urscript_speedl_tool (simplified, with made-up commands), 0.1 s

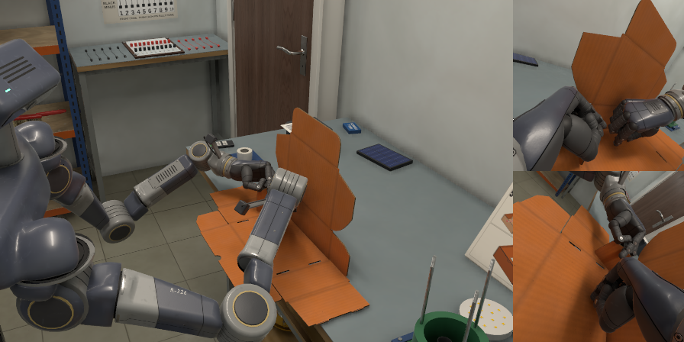R 59 711 1044, 19 97 15, -25 -11 96, 0, tips 21 44 80, 18 44 123, 6 43 74, -10 40 66, -22 39 60. L 33 656 1117, 39 36 -84, -91 25 -32, 0, tips 21 -44 80, 18 -45 124, 6 -43 74, -10 -40 66, -22 -38 60. Base. Camera 727, 0 47 88, 100 0 0

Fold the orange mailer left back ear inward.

right: speedl(in_tool([0.000, 0.000, 0.000, 0.00, 0.00, 0.00]), a=5)
right: rq_move(255)
right: set_thumb([0.000, 0.000, 0.000])
right: set_index([0.000, 0.000, 0.000])
right: set_middle([0.000, 0.000, 0.000])
right: set_ring([0.000, 0.000, 0.000])
right: set_little([0.000, 0.000, 0.000])
left: speedl(in_tool([0.000, 0.004, -0.003, -0.04, 0.06, -0.03]), a=5)
left: rq_move(255)
left: set_thumb([0.003, 0.010, 0.000])
left: set_index([0.000, 0.000, 0.000])
left: set_middle([0.000, 0.000, 0.000])
left: set_ring([0.000, 0.000, 0.000])
left: set_little([0.000, 0.000, 0.000])
set_base([0.000, 0.000, 0.00])
